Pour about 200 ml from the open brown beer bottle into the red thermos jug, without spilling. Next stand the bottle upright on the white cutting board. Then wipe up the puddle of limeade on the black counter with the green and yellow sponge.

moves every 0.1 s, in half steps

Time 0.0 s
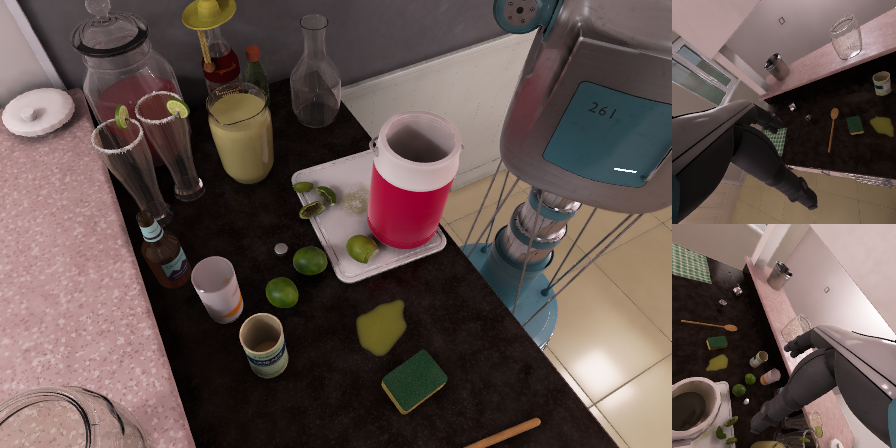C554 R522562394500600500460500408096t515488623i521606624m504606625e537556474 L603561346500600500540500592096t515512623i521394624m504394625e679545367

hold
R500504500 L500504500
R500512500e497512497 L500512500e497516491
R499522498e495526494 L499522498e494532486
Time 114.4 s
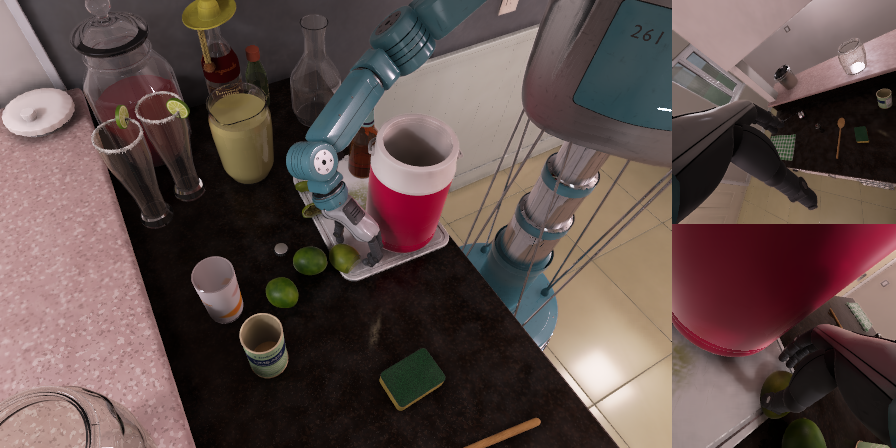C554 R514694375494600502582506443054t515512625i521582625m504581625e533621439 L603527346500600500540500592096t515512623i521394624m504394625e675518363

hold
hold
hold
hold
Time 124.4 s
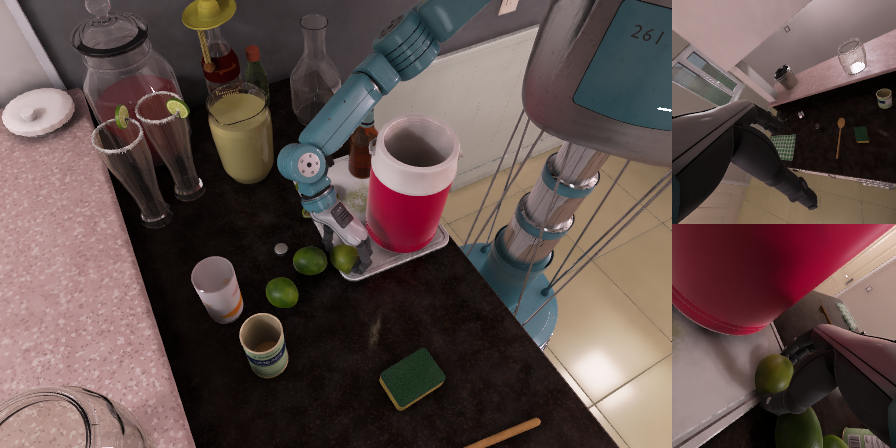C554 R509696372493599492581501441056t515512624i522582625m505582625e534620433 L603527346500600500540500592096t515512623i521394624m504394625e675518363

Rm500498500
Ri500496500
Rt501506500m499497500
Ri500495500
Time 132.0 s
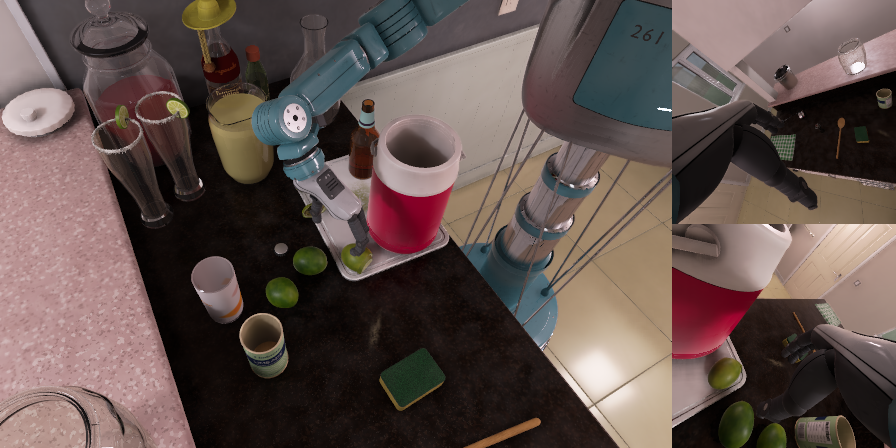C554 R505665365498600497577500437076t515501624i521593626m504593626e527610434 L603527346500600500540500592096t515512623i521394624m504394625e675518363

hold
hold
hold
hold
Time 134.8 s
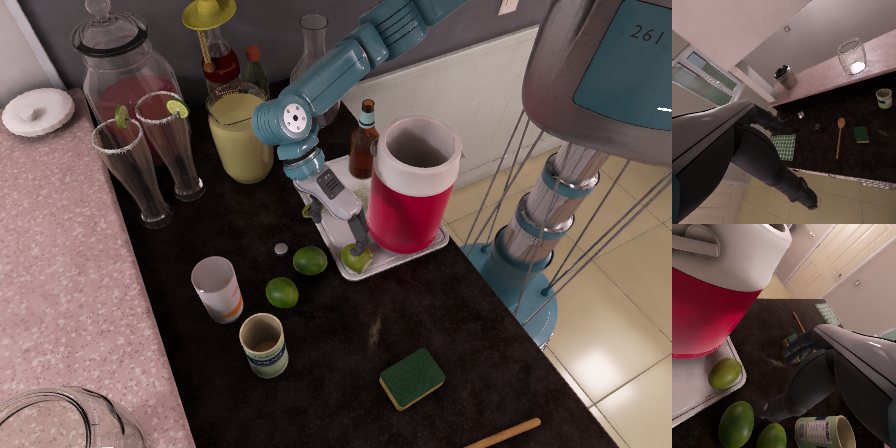C554 R505665365498600497577500437076t515501624i521593626m504593626e527610434 L603527346500600500540500592096t515512623i521394624m504394625e675518363

hold
hold
hold
hold
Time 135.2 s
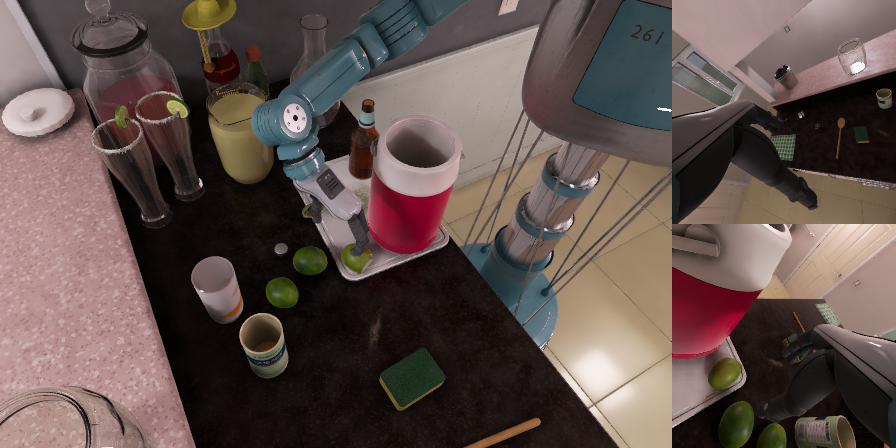C554 R505665364498600497577500437076t515501624i521593626m504593626e527610434 L603527346500600500540500592096t515512623i521394624m504394625e675518363

hold
hold
hold
hold
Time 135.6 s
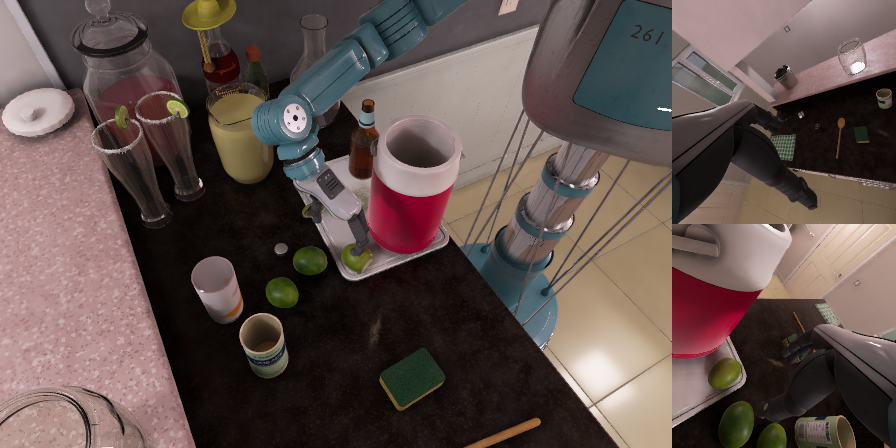C554 R505665365498600497577500437076t515501624i521593626m504593626e527610434 L603527346500600500540500592096t515512623i521394624m504394625e675518363

done
